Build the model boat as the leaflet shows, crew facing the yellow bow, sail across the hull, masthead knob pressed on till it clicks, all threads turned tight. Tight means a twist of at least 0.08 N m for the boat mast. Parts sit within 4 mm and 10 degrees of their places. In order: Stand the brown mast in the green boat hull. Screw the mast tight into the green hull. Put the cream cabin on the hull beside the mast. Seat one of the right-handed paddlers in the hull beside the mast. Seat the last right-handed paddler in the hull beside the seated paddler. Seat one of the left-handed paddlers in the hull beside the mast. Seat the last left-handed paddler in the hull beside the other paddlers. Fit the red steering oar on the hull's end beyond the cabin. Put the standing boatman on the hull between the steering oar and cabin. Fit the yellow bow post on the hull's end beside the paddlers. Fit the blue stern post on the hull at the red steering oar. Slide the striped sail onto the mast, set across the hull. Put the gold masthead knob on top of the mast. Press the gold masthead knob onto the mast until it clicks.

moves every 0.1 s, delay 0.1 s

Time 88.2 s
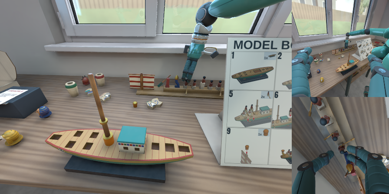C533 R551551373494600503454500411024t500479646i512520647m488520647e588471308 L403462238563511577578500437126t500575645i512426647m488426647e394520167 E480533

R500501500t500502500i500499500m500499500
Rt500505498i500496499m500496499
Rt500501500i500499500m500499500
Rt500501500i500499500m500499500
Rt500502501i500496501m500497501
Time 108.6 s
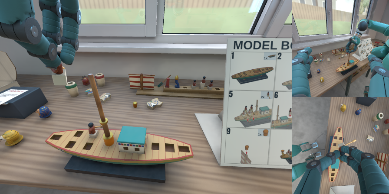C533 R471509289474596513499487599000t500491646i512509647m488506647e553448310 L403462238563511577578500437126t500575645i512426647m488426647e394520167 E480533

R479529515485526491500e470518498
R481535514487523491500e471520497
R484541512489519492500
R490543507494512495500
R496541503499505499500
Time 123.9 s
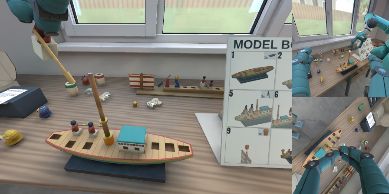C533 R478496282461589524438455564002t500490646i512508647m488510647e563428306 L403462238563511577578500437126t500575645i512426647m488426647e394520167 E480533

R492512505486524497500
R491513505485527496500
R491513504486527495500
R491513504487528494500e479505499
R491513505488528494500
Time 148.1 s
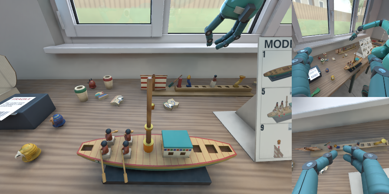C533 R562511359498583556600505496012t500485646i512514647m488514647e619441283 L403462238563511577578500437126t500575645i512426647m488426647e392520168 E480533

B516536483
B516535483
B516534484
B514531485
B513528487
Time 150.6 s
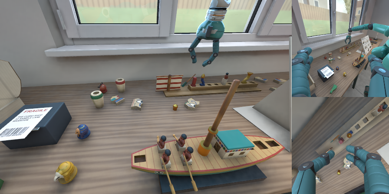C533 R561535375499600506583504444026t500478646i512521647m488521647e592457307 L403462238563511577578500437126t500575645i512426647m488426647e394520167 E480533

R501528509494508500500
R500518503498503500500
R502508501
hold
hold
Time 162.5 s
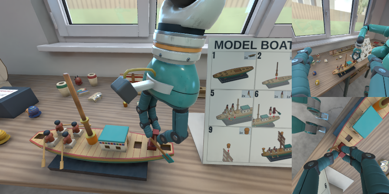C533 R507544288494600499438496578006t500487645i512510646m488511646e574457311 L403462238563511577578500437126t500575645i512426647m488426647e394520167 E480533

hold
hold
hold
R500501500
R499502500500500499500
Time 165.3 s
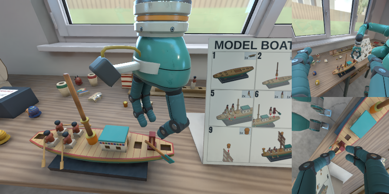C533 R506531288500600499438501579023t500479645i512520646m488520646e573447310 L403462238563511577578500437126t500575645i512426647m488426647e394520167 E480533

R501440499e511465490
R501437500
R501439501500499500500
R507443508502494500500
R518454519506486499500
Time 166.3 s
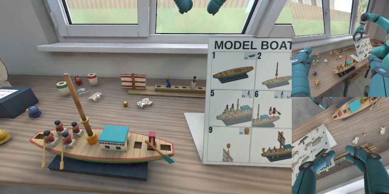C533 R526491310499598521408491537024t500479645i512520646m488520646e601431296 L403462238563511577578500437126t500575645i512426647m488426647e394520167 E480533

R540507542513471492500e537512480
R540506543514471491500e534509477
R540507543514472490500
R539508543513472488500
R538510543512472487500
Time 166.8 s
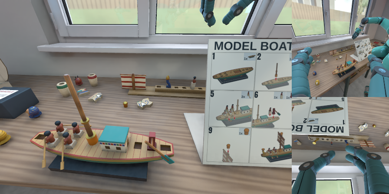C533 R548495334498590543402506484024t500479645i512520646m488520646e619437284 L403463238563511577578500437126t500575645i512426647m488426647e395521167 E480533

R533516544508472487500
R526527545500472487500
R516537544492473488500
R506545541485475490500e475513531
R500547536482477492500
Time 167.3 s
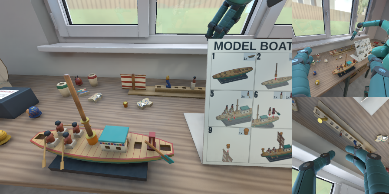C533 R560512357496594535425520437024t500479645i512520646m488520646e617443288 L403462238563511577578500437126t500575645i512426647m488426647e394520167 E480533

R497544533482478494500
R498543530484480496500
R499545526486482498500
R499545521489486499500
R500533512494493499500
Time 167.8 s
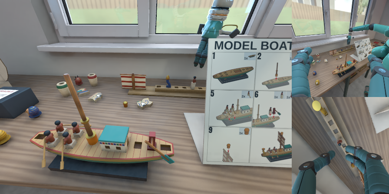C533 R559536371495600504453501412024t500479645i512520646m488520646e596459305 L403462238563511577578500437126t500575645i512426647m488426647e394520167 E480533

R501519504
R501506500501500500500
R501502500
hold
hold
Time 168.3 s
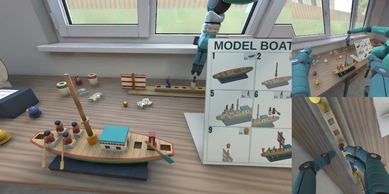C533 R559542372495600502454500411024t500479645i512520646m488520646e593463307 L403462238563511577578500437126t500575645i512426647m488426647e394520167 E480533

hold
R500500500t500501500
R500507500e498499501
R500514500500500499500t500505498i500497499m500497499
R500515500t500501500i500500501m500500501
R500511500t500503499i500498500m500498500
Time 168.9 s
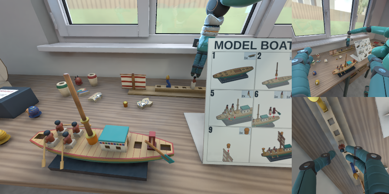C533 R559545372496600502454500411020t500482645i512519646m488519646e592464307 L403462238563511577578500437126t500575645i512426647m488426647e394520167 E480533

R501506499t500503499i500497499m500497499
Rt500500501i500499500m500499500
R500501500t500502500i500497500m500498500
Rt500499501i500501501m500501501
Rt500502500i500498500m500498500
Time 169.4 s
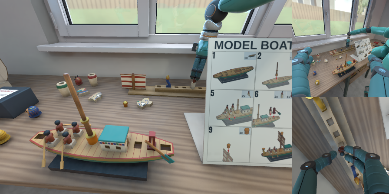C533 R559548372496600502454500411016t500483645i512517646m488517646e592465307 L403462238563511577578500437126t500575645i512426647m488426647e394520167 E480533

Rt500503500i500496500m500496500
hold
Rt500504500i500496500m500496500
Ri500496500m500496500
Rt500503500i500496500m500496500
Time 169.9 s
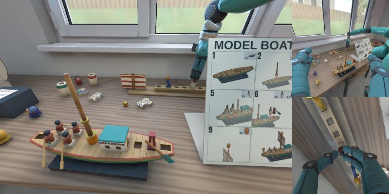C533 R559548372496600502454500411007t500488645i512512646m488512646e592465307 L403462238563511577578500437126t500575645i512426647m488426647e394520167 E480533

Rt500504500i500495500m500496500
Ri500495500m500496500
Rt500504500i500495500m500495500
Rt500498500i500495500m500495500
Rt500501499i500498499m500499499
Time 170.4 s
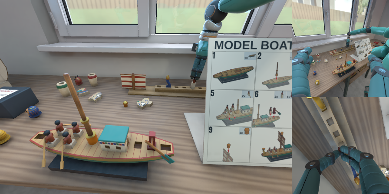C533 R559548372496600502454500411000t500490646i512507647m488508647e592465307 L403462238563511577578500437126t500575645i512426647m488426647e394520167 E480533

Rt500502499m500499499
Rt500504499i500499499m500499499
hold
R500499500
R500498500
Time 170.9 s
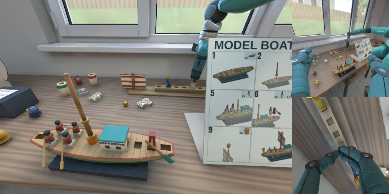C533 R559547372496600502454500411000t500490645i512507647m488508647e592465307 L403462238563511577578500437126t500575645i512426647m488426647e394520167 E480533

R500495500
R500488500
R500478500
R500460500
R498447497500502500500
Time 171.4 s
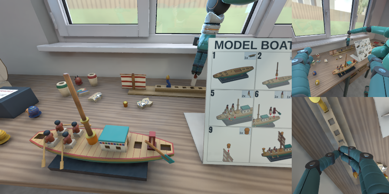C533 R559537372496600503454500411000t500490645i512507647m488508647e594460306 L403462238563511577578500437126t500575645i512426647m488426647e394520167 E480533

R490444487500510501500e513468491
R482453474501518503500e518469487
R476467465501525505500e521475485
R471478460501530506500
R469487457499532507500
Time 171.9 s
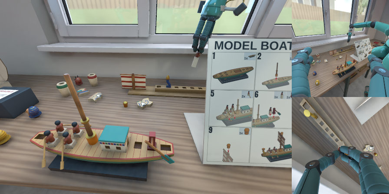C533 R549515358492599507426499433000t500490645i512507647m488508647e603445300 L403462238563511577578500437126t500575645i512426647m488426647e394520167 E480533

R468484458500532508500
R469485457499532508500
R469485456498532508500
R469485457498532509500e502487494
R469486458498531509500e497487497
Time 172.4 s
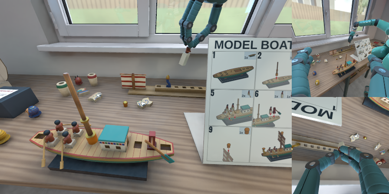C533 R531507335484598515402486487000t500490645i512507647m488508647e608439295 L403462238563511577578500437126t500575645i512426647m488426647e394520167 E480533

R469486458497531510500e495489499
R469487457496531510500e492490502
R469486457496531511500e488488503
R469486457495531511500
R469485458495531512500
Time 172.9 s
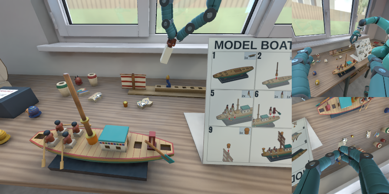C533 R514499312476595522415468542000t500490645i512507647m488508647e602433296 L403462238563511577578500437126t500575645i512426647m488426647e394520167 E480533

R469486457495531512500
R469486457494531513500
R470487459494529512500
R477490469495522509500
R486494481496514506500
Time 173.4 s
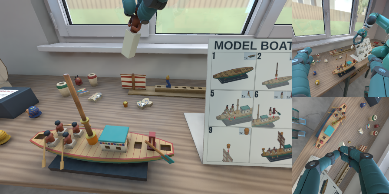C533 R499492290469591528455460580000t500490645i512507647m488508647e585425300 L403462238563511577578500437126t500575645i512426647m488426647e395520167 E480533

R494497492498507504500
R499499498
hold
hold
R500509500496505500500e498500501
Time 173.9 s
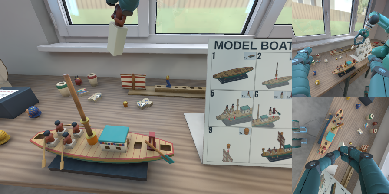C533 R497491288468590529462460583000t500490645i512507647m488508647e583424300 L403462238563511577578500437126t500575645i512426647m488426647e394520167 E480533

R501519501491512500500
R501529501487520500500
R501536502484525500500
R501540502483528499500
R502541502483529498500
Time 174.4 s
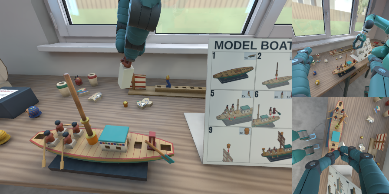C533 R498507288477596516497483598000t500490645i512507647m488508647e578432305 L403462238563511577578500437126t500575645i512426647m488426647e394520167 E480533

R502542501484529497500
R502541501486528497500e489524509
R501542501488525496500e489524508
R501543501490520496500e489527508
R501533500495511498500
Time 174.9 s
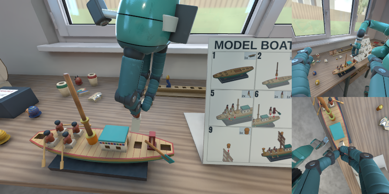C533 R499531289488599500544506590000t500490645i512507647m488508647e572446310 L403462238563511577578500437126t500575645i512426647m488426647e394520167 E480533

R500520500499504499500
R500507500
R500503500
hold
hold
R500501501499499501500
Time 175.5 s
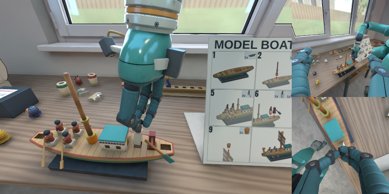C533 R499536289489599499547506588000t500490645i512507647m488508647e571450311 L403462238563511577578500437126t500575645i512426647m488426647e394520167 E480533

R500502501499499502500
R501504501
R502504500
R502505499
R501505499
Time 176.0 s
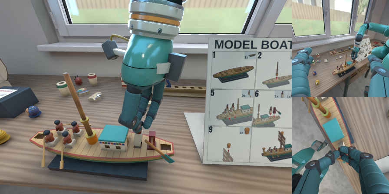C533 R499537289487599498546508588000t500490645i512507647m488508647e572451311 L403462238563511577578500437126t500575645i512426647m488426647e394520167 E480533

R497505499499500496500
R493503500499500492500
R494501501499499493500
hold
R500500500
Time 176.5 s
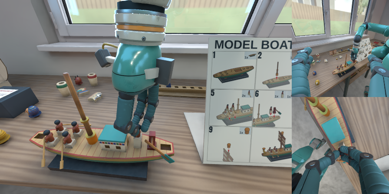C533 R498539289496600496546505588000t500490645i512507647m488508647e566452312 L403462238563511577578500437126t500575645i512426647m488426647e394520167 E480533

hold
hold
hold
R500501500
R500501500
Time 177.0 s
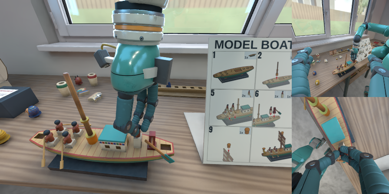C533 R498539289496600497546505589000t500490645i512507647m488508647e566452312 L403462238563511577578500437126t500575645i512426647m488426647e394520167 E480533

hold
hold
R499501500500500499500
R498502500500500498500
R498503501500500498500
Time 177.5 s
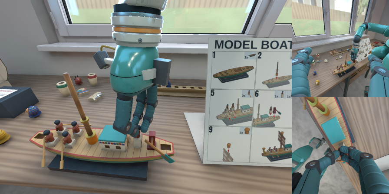C533 R497540289497600497546504589000t500490645i512507647m488508647e564452312 L403462238563511577578500437126t500575645i512426647m488426647e394520167 E480533

R498503500500500498500
hold
R500501500
hold
hold
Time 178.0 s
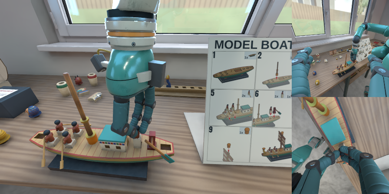C533 R497541289499600497546504589000t500491645i512507647m488508647e563453312 L403462238563511577578500437126t500575645i512426647m488426647e394520167 E480533

hold
Rt500497500i500504500m500503500
Rt500488500i500513500m500512500
Rt500482500i500519500m500518500
Rt500484500i500517500m500516500
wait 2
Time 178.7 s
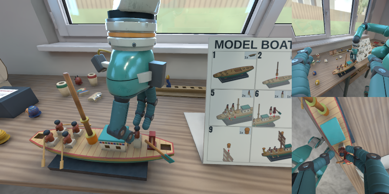C533 R497541289499600497546504589033t500474645i512524647m488524647e563453312 L403462238563511577578500437126t500575645i512426647m488426647e394520167 E480533

hold
hold
hold
R500498500
R500486500
R500472500
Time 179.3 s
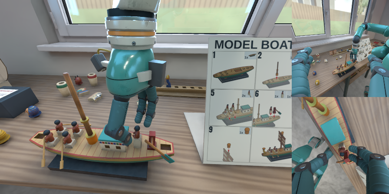C533 R497538289499600497546504588038t500472645i512527646m488527647e563451312 L403462238563511577578500437126t500575645i512426647m488426647e394520167 E480533

R500455500e507470494
R500442500
R500437499
R501438500
R502436501
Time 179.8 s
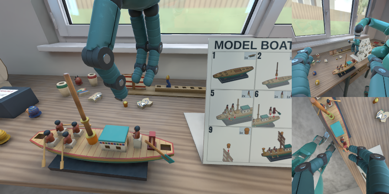C533 R497508289498600497546503588038t500472645i512527646m488527647e569434307 L403462238563511577578500437126t500575645i512426647m488426647e394520167 E480533

R506439503501501499500e511469486
R520451512504501498500
R536466522507501498500
R548486528509502498500
R553501532510503498500
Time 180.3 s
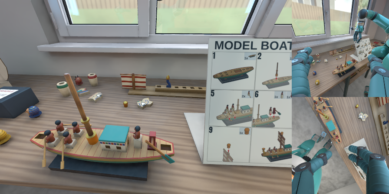C533 R511486298500600506549494587038t500472645i512527646m488527647e585425300 L403462238563511577578500437126t500575645i512426647m488426647e394520167 E480533

R554509533511502498500
R553510532511502498500e549509479
R553510532511502498500e547509475
R553509532511502499500
R553509532511503499500
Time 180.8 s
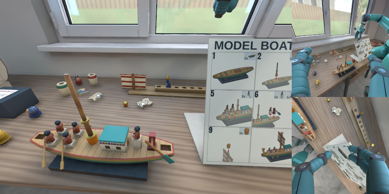C533 R541491316503596526552476582038t500472645i512527646m488527647e612431288 L403462238563511577578500437126t500575645i512426647m488426647e395520167 E480533

R554510532511503498500
R554509532511502498500
R553509532511502499500
R553510533511502499500
R551513534509502499500
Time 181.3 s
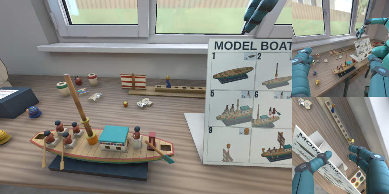C533 R570496334507589545554459573038t500472645i512527646m488527647e630437270 L403462238563511577578500437126t500575645i512426647m488426647e395520167 E480533

R544522536503502500500
R535532539495501501500
R523542540487501503500
R513547538482501503500e476508543
R506547535480500503500e468510547
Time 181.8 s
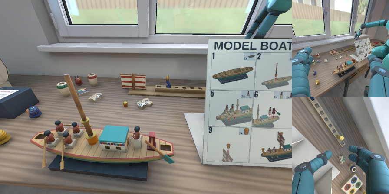C533 R587516354505595531557472577038t500472645i512527646m488527647e626441277 L403462238563511577578500437126t500575645i512426647m488426647e394520167 E480533

R504543532481500503500
R504543528483500503500
R504546525485500503500
R503541519490500502500
R502529509
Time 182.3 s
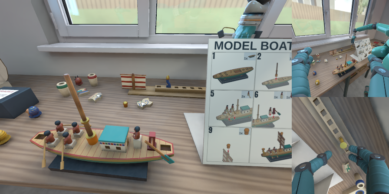C533 R589540367500600500558500582038t500472645i512527646m488527647e607456299 L403462238563511577578500437126t500575645i512426647m488426647e394520167 E480533

R502514502500500500500
R501505500
hold
hold
hold
